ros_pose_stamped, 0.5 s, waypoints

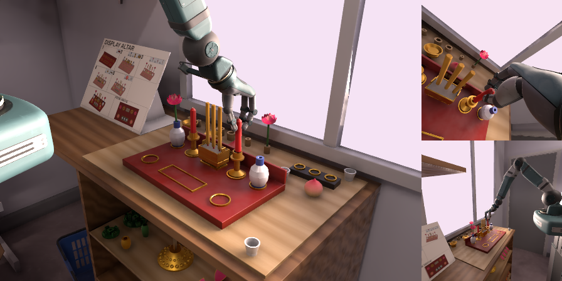R 559 -219 172, 3 -1 -100, 90 -43 3, 8, tips 15 35 124, 24 59 126, 7 58 125. Base. Camera -196 -553 509, 80 43 -42, 48 -88 1
pose: {position: {x: 0.5593, y: -0.2195, z: 0.1724}, orientation: {x: 0.846, y: 0.532, z: 0.011, w: 0.013}}
gripper: {position: 0.0083}
thumb: {thumb_x: 0.0153, thumb_y: 0.0349, thumb_z: 0.1244}
index: {index_x: 0.0240, index_y: 0.0587, index_z: 0.1255}
middle: {middle_x: 0.0065, middle_y: 0.0577, middle_z: 0.1253}
base: {forward: 0.0000, left: 0.0000, turn_left: 0.000}

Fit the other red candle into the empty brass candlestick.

pose: {position: {x: 0.5574, y: -0.2185, z: 0.1552}, orientation: {x: 0.849, y: 0.528, z: 0.019, w: 0.017}}
gripper: {position: 0.0000}
thumb: {thumb_x: 0.0161, thumb_y: 0.0417, thumb_z: 0.1223}
index: {index_x: 0.0234, index_y: 0.0551, index_z: 0.1241}
middle: {middle_x: 0.0064, middle_y: 0.0545, middle_z: 0.1239}
